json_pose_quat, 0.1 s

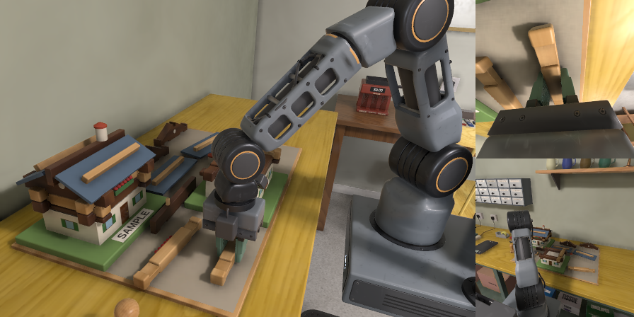R 392 260 877, 0 0 -100, -100 -1 0, 22. Base. Camera 254 710 1289, 26 -86 -44, -95 -32 6
{"arm": {"position": [0.392, 0.260, 0.877], "rotation": [0.002, 0.710, -0.704, 0.000], "gripper": 0.022}, "base": [0.000, 0.000, 0.000]}

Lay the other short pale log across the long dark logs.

{"arm": {"position": [0.394, 0.257, 0.906], "rotation": [0.001, 0.748, -0.663, 0.000], "gripper": 0.001}}
